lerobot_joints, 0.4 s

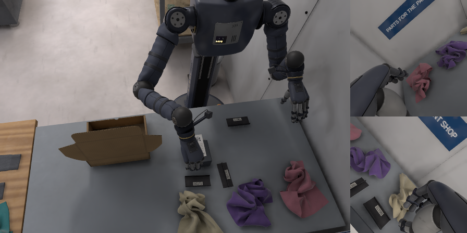R joints 47 34 -28 95 44 -85 13, 624 -231 225, -1 0 -100, 96 28 -1, 21, tips 15 29 124, 21 65 125, 4 65 125, -13 65 122, -27 67 109. L joints 16 18 -6 141 11 -103 18, 471 220 252, 26 0 -97, -97 0 -26, 96, tips 15 12 123, 21 -106 124, 4 -106 125, -13 -107 122, -28 -104 102. Torso joints 798. Base. Camera 956 -385 1196, -48 10 -87, 15 99 3
{"right_j1.pos": 47.3, "right_j2.pos": 33.9, "right_j3.pos": -28.3, "right_j4.pos": 95.1, "right_j5.pos": 44.0, "right_j6.pos": -85.4, "right_j7.pos": 12.7, "right_grip.pos": 22, "right_thumb_x.pos": 15.3, "right_thumb_y.pos": 28.5, "right_thumb_z.pos": 124.3, "right_index_x.pos": 20.6, "right_index_y.pos": 64.9, "right_index_z.pos": 125.2, "right_middle_x.pos": 4.4, "right_middle_y.pos": 64.6, "right_middle_z.pos": 125.4, "right_ring_x.pos": -12.7, "right_ring_y.pos": 65.3, "right_ring_z.pos": 121.8, "right_little_x.pos": -27.5, "right_little_y.pos": 67.1, "right_little_z.pos": 109.3, "left_j1.pos": 16.4, "left_j2.pos": 17.7, "left_j3.pos": -5.6, "left_j4.pos": 141.2, "left_j5.pos": 11.0, "left_j6.pos": -103.1, "left_j7.pos": 17.6, "left_grip.pos": 100, "left_thumb_x.pos": 15.1, "left_thumb_y.pos": 12.0, "left_thumb_z.pos": 123.1, "left_index_x.pos": 21.1, "left_index_y.pos": -105.7, "left_index_z.pos": 124.2, "left_middle_x.pos": 4.0, "left_middle_y.pos": -106.2, "left_middle_z.pos": 125.3, "left_ring_x.pos": -12.5, "left_ring_y.pos": -106.9, "left_ring_z.pos": 121.6, "left_little_x.pos": -28.1, "left_little_y.pos": -104.4, "left_little_z.pos": 102.2, "t1.pos": 798.2, "forward.pos": 0.0, "left.pos": 0.0, "turn_left.pos": 0.0}

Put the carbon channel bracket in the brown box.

{"right_j1.pos": 45.2, "right_j2.pos": 30.6, "right_j3.pos": -30.6, "right_j4.pos": 91.5, "right_j5.pos": 36.6, "right_j6.pos": -81.6, "right_j7.pos": 18.1, "right_grip.pos": 22, "right_thumb_x.pos": 15.4, "right_thumb_y.pos": 28.4, "right_thumb_z.pos": 124.2, "right_index_x.pos": 20.8, "right_index_y.pos": 65.5, "right_index_z.pos": 124.9, "right_middle_x.pos": 4.4, "right_middle_y.pos": 63.9, "right_middle_z.pos": 124.7, "right_ring_x.pos": -12.7, "right_ring_y.pos": 65.4, "right_ring_z.pos": 121.7, "right_little_x.pos": -27.4, "right_little_y.pos": 67.2, "right_little_z.pos": 109.2, "left_j1.pos": 16.4, "left_j2.pos": 17.7, "left_j3.pos": -5.6, "left_j4.pos": 141.3, "left_j5.pos": 11.0, "left_j6.pos": -103.2, "left_j7.pos": 17.6, "left_grip.pos": 100, "left_thumb_x.pos": 15.1, "left_thumb_y.pos": 12.0, "left_thumb_z.pos": 123.1, "left_index_x.pos": 21.1, "left_index_y.pos": -105.7, "left_index_z.pos": 124.2, "left_middle_x.pos": 4.0, "left_middle_y.pos": -106.2, "left_middle_z.pos": 125.3, "left_ring_x.pos": -12.5, "left_ring_y.pos": -106.9, "left_ring_z.pos": 121.6, "left_little_x.pos": -28.1, "left_little_y.pos": -104.4, "left_little_z.pos": 102.2, "t1.pos": 798.2, "forward.pos": 0.1, "left.pos": 0.0, "turn_left.pos": 0.0}
